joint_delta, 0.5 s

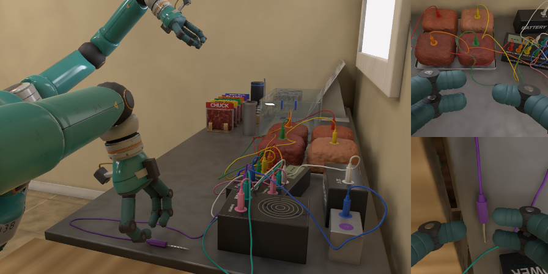R joints 114 80 -68 129 89 -90 13, 465 -208 31, 25 -6 -97, 45 89 6, 23, tips 0 -20 129, 12 19 130, -12 19 131. L joints 139 91 -65 88 -74 78 -83, 596 293 349, 66 -35 -66, -48 -88 0, 22, tips 0 20 130, 12 -20 131, -12 -19 130. Torso joints 347. Base. Camera 502 -750 346, 10 96 -26, 99 -11 -1

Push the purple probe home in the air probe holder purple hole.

R488495495500485511490500t500500500i500500500m500500500 L500500500500500500500499t500500500i500500499m500500500 B500500500
